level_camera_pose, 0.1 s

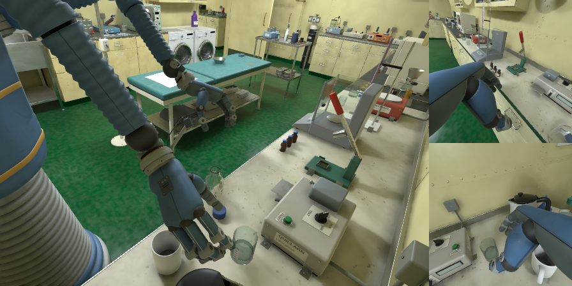R 49 522 391, 65 76 6, 14 -4 -99, 104, tips 27 10 198, 37 140 200, 7 140 200, -22 140 194. L 51 496 892, 28 77 -58, -90 0 -44, 104, tips 26 -9 198, 37 -139 200, 7 -140 200, -22 -141 194. Camera 1541, 4 56 83, 100 -6 0
R512631348565576506514496401104t500500500i500500500m500500500r500500500 L513624473528577442410500456104t500500500i500500500m500500500r500500500

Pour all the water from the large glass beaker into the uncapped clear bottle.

R515632346566575503505500400103 Lt501500500
